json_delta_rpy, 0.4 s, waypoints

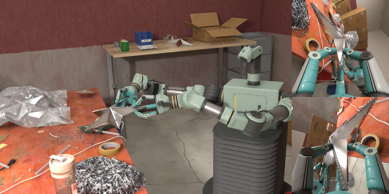R 532 -499 892, 96 9 -27, -28 9 -96, 38, tips 0 -29 146, 23 12 145, -24 12 145. L 553 -388 905, 44 -89 -14, 21 -5 98, 20, tips 0 16 146, 16 -9 146, -17 -10 146. Camera 1718 365 1378, -82 -49 -29, -50 86 -5

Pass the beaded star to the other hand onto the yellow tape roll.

{"right": {"position": {"x": -0.1, "y": -0.2, "z": -0.2}, "grip": 0.28, "thumb": {"thumb_x": 0.0, "thumb_y": -1.3, "thumb_z": 0.0}, "index": {"index_x": 1.2, "index_y": 1.1, "index_z": 0.1}, "middle": {"middle_x": -1.0, "middle_y": 1.1, "middle_z": 0.1}}, "left": {"position": {"x": 0.2, "y": 0.0, "z": 0.0}, "grip": 0.03, "thumb": {"thumb_x": 0.0, "thumb_y": -12.7, "thumb_z": -5.8}, "index": {"index_x": -15.3, "index_y": 8.8, "index_z": -8.7}, "middle": {"middle_x": 15.7, "middle_y": 9.7, "middle_z": -8.7}}}
